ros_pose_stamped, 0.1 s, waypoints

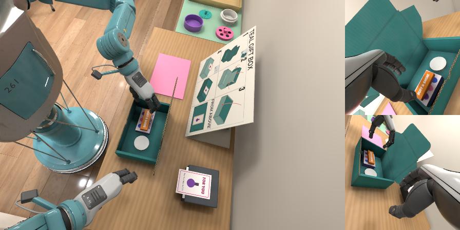R 539 -235 165, 14 13 -98, 61 77 19, 55, tips 15 12 124, 21 82 125, 4 82 125. L 533 45 128, 9 -4 -99, -90 42 -10, 55, tips 16 -12 125, 21 -81 126, 5 -82 126. Base. Camera 631 -239 691, 1 43 -90, 97 21 12
right_pose: {position: {x: 0.5394, y: -0.2351, z: 0.1650}, orientation: {x: 0.330, y: 0.939, z: 0.084, w: 0.048}}
right_gripper: {position: 0.0547}
right_thumb: {thumb_x: 0.0147, thumb_y: 0.0119, thumb_z: 0.1241}
right_index: {index_x: 0.0211, index_y: 0.0815, index_z: 0.1254}
right_middle: {middle_x: 0.0041, middle_y: 0.0817, middle_z: 0.1250}
left_pose: {position: {x: 0.5333, y: 0.0450, z: 0.1278}, orientation: {x: -0.537, y: 0.842, z: -0.043, w: 0.027}}
left_gripper: {position: 0.0551}
left_thumb: {thumb_x: 0.0156, thumb_y: -0.0115, thumb_z: 0.1248}
left_index: {index_x: 0.0213, index_y: -0.0814, index_z: 0.1257}
left_middle: {middle_x: 0.0046, middle_y: -0.0819, middle_z: 0.1256}
base: {forward: 0.0000, left: 0.0000, turn_left: 0.000}

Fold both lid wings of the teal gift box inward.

right_pose: {position: {x: 0.5511, y: -0.2234, z: 0.1689}, orientation: {x: 0.214, y: 0.969, z: 0.105, w: 0.060}}
right_gripper: {position: 0.0549}
right_thumb: {thumb_x: 0.0147, thumb_y: 0.0115, thumb_z: 0.1240}
right_index: {index_x: 0.0211, index_y: 0.0820, index_z: 0.1251}
right_middle: {middle_x: 0.0041, middle_y: 0.0815, middle_z: 0.1248}
left_pose: {position: {x: 0.5331, y: 0.0612, z: 0.1434}, orientation: {x: -0.387, y: 0.919, z: -0.070, w: 0.038}}
left_gripper: {position: 0.0557}
left_thumb: {thumb_x: 0.0157, thumb_y: -0.0116, thumb_z: 0.1248}
left_index: {index_x: 0.0213, index_y: -0.0816, index_z: 0.1257}
left_middle: {middle_x: 0.0046, middle_y: -0.0820, middle_z: 0.1256}
base: {forward: -0.0007, left: -0.0006, turn_left: 0.000}
